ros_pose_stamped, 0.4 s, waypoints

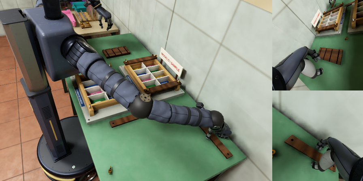R 498 -721 20, 0 0 -100, 98 -19 0, 50, tips 14 14 124, 24 79 125, 6 79 125, -10 40 66, -21 39 60. L 460 270 172, 0 0 -100, -57 82 0, 30, tips 15 -24 124, 24 -70 125, 6 -69 125, -10 -40 66, -22 -39 60. Base. Camera -191 -884 801, 48 55 -68, 80 -60 9
right_pose: {position: {x: 0.4981, y: -0.7207, z: 0.0200}, orientation: {x: -0.771, y: -0.637, z: 0.000, w: 0.001}}
right_gripper: {position: 0.0501}
right_thumb: {thumb_x: 0.0145, thumb_y: 0.0140, thumb_z: 0.1238}
right_index: {index_x: 0.0237, index_y: 0.0790, index_z: 0.1253}
right_middle: {middle_x: 0.0060, middle_y: 0.0792, middle_z: 0.1252}
right_ring: {ring_x: -0.0098, ring_y: 0.0401, ring_z: 0.0662}
right_little: {little_x: -0.0210, little_y: 0.0391, little_z: 0.0599}
left_pose: {position: {x: 0.4599, y: 0.2701, z: 0.1724}, orientation: {x: -0.300, y: 0.954, z: 0.001, w: 0.002}}
left_gripper: {position: 0.0302}
left_thumb: {thumb_x: 0.0150, thumb_y: -0.0242, thumb_z: 0.1244}
left_index: {index_x: 0.0241, index_y: -0.0695, index_z: 0.1254}
left_middle: {middle_x: 0.0065, middle_y: -0.0693, middle_z: 0.1253}
left_ring: {ring_x: -0.0096, ring_y: -0.0404, ring_z: 0.0656}
left_little: {little_x: -0.0215, little_y: -0.0394, little_z: 0.0595}
base: {forward: 0.0000, left: 0.0000, turn_left: 0.000}

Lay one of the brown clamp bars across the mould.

right_pose: {position: {x: 0.4986, y: -0.7205, z: 0.0123}, orientation: {x: -0.771, y: -0.637, z: 0.000, w: 0.000}}
right_gripper: {position: 0.0480}
right_thumb: {thumb_x: 0.0150, thumb_y: 0.0165, thumb_z: 0.1238}
right_index: {index_x: 0.0237, index_y: 0.0771, index_z: 0.1252}
right_middle: {middle_x: 0.0060, middle_y: 0.0771, middle_z: 0.1251}
right_ring: {ring_x: -0.0099, ring_y: 0.0399, ring_z: 0.0658}
right_little: {little_x: -0.0217, little_y: 0.0389, little_z: 0.0591}
left_pose: {position: {x: 0.4598, y: 0.2702, z: 0.1724}, orientation: {x: -0.301, y: 0.954, z: 0.001, w: 0.003}}
left_thumb: {thumb_x: 0.0152, thumb_y: -0.0240, thumb_z: 0.1244}
left_index: {index_x: 0.0241, index_y: -0.0696, index_z: 0.1254}
left_middle: {middle_x: 0.0064, middle_y: -0.0689, middle_z: 0.1253}
left_little: {little_x: -0.0213, little_y: -0.0394, little_z: 0.0596}
base: {forward: 0.0001, left: 0.0000, turn_left: 0.000}
